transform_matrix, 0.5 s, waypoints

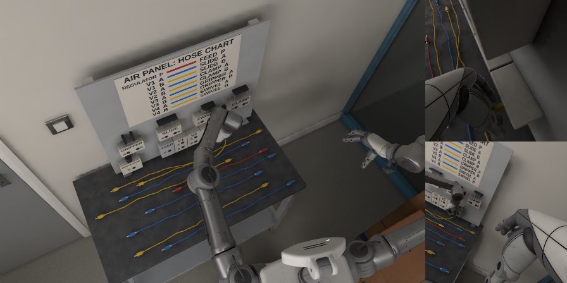R 455 -299 396, 16 24 -96, 94 27 23, 104, tips 9 -10 133, 25 112 135, 6 113 135, -11 113 131. L 824 137 60, 45 -36 -82, 25 -83 50, 13, tips 16 -30 122, 18 -72 123, 7 -46 78, -11 -43 70. Base. Camera -90 383 1598, 49 -11 -87, -17 -98 2
right matrix: -0.311 0.937 0.161 0.455 0.932 0.268 0.243 -0.299 0.184 0.225 -0.957 0.396; gripper: 0.104; thumb: 0.009 -0.010 0.133; index: 0.025 0.112 0.135; middle: 0.006 0.113 0.135; ring: -0.011 0.113 0.131
left matrix: 0.861 0.246 0.445 0.824 0.424 -0.831 -0.361 0.137 0.281 0.499 -0.820 0.060; gripper: 0.013; thumb: 0.016 -0.030 0.122; index: 0.018 -0.072 0.123; middle: 0.007 -0.046 0.078; ring: -0.011 -0.043 0.070
base: 0.000 0.000 0.000

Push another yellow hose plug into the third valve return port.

right matrix: -0.311 0.937 0.161 0.455 0.933 0.268 0.243 -0.299 0.184 0.225 -0.957 0.396; middle: 0.007 0.113 0.135
left matrix: 0.867 0.236 0.439 0.815 0.412 -0.834 -0.366 0.138 0.280 0.498 -0.821 0.068; index: 0.018 -0.071 0.123; middle: 0.007 -0.047 0.080; ring: -0.011 -0.043 0.071
